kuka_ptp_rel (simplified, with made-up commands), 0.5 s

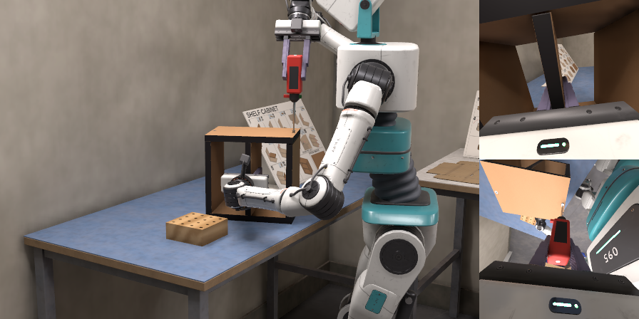R joints 117 36 -70 121 127 -77 3, 273 4 421, -1 50 -87, -100 -2 0, 42. L joints 18 33 -43 91 132 -54 81, 392 -27 127, 1 -100 2, -100 -1 0, 18. Torso joints 379. Base. Camera -29 2007 605, 22 -95 -21, -97 -22 0

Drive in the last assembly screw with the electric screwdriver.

R: PTP_REL {A1 -0.13, A2 -0.04, A3 -0.11, A4 0.29, A5 -0.43, A6 0.22, A7 0.08}
R: GRIP(32.4)
L: GRIP(0.0)
